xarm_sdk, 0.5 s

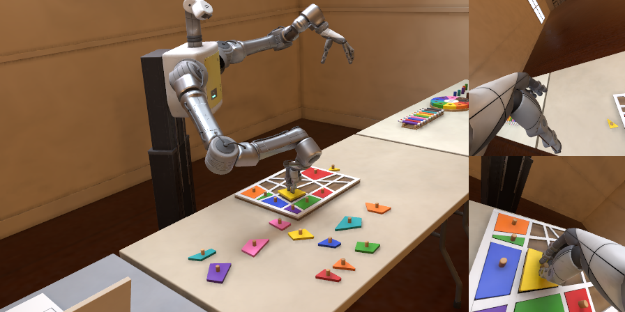R 475 -200 52, -8 2 -100, -46 89 6, 6, tips 17 38 134, 26 60 136, 7 60 136, -11 44 67. L 625 265 476, 0 0 -100, -100 0 0, 104, tips 9 10 133, 25 -112 135, 7 -113 135, -11 -113 131. Base. Camera 740 -1995 892, -25 90 -35, 97 24 -7
right.set_servo_cartesian([475.3, -199.9, 52.3, 176.6, -3.7, -152.5])
right.set_gripper_position(50)
right.move_thumb(16.5, 38.2, 134.0)
right.move_index(25.5, 60.5, 135.6)
right.move_middle(7.1, 60.4, 135.5)
right.move_ring(-10.8, 44.5, 66.6)
left.set_servo_cartesian([625.3, 264.5, 476.2, 179.9, 0.0, -90.0])
left.set_gripper_position(850)
left.move_thumb(8.8, 9.9, 133.1)
left.move_index(24.9, -112.5, 134.8)
left.move_middle(6.5, -112.6, 135.3)
left.move_ring(-11.4, -113.2, 131.3)
base.move(0.0, 0.0, 0.0)

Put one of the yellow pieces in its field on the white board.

right.set_servo_cartesian([477.2, -198.5, 42.1, 178.2, -2.0, -152.5])
right.set_gripper_position(1)
right.move_thumb(15.5, 41.0, 133.2)
right.move_index(25.0, 58.7, 135.0)
right.move_middle(7.1, 59.7, 134.9)
right.move_ring(-10.7, 43.9, 67.2)
left.set_servo_cartesian([624.8, 264.6, 476.5, 179.9, -0.1, -90.0])
base.move(0.0, 0.2, 0.0)
